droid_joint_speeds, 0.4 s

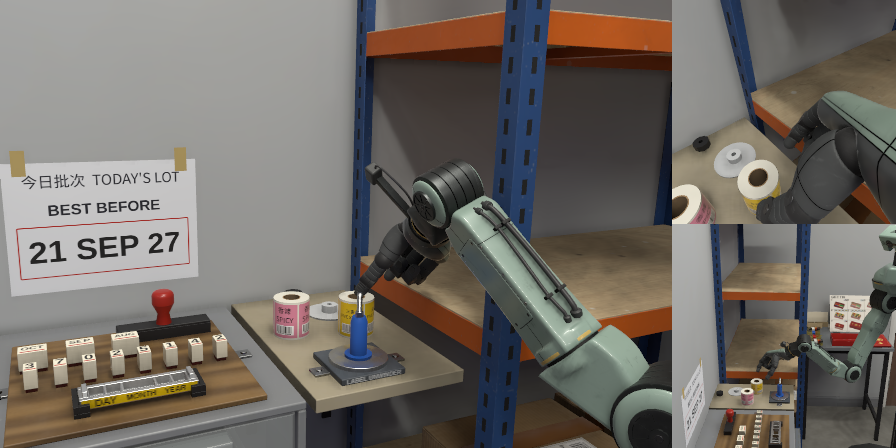R joints -41 20 113 -32 -90 82, 613 338 978, 40 47 -79, 76 -65 0, 49, tips 19 10 149, 19 103 150, 7 53 89, -14 49 80. Torso joints 600. Base. Camera -319 548 1270, 97 -14 -21, -14 -99 2

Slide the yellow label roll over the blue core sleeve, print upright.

[-0.01, 0.01, -0.16, -0.01, 0.12, 0.09, 0.60, 0.000, 0.009, 0.000, 0.000, -0.001, -0.002, 0.000, 0.000, 0.000, 0.000, 0.000, 0.000, 0.000, 0.000, 0.000, 0.000]
